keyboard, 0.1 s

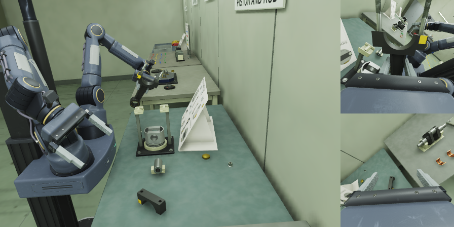R -225 306 569, 74 66 -17, -45 29 -85, 110. L -165 333 1181, 1 29 -96, -84 -52 -17, 36. Base. Camera 631, -3 37 93, 100 8 0

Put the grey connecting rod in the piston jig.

L> d8 f9 w7 k2 e1 l4 x36
